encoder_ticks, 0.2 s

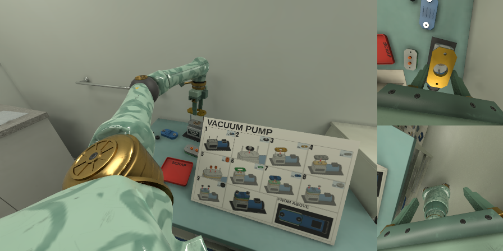R joints 117 39 -103 112 -108 102 -142, 448 -157 1024, 0 0 -100, 0 -100 0, 110. L joints 118 79 -105 60 130 -116 -35, 418 672 1016, 0 1 -100, 80 60 1, 52. Torso joints 299. Base. Head 67 33. Camera 117 82 1354, 33 77 -55, 92 -39 0
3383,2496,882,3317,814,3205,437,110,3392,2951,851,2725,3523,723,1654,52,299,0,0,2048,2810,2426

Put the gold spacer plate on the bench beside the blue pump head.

3383,2496,882,3318,814,3205,438,110,3425,3023,867,2830,3527,662,1721,44,299,0,0,2048,2810,2426
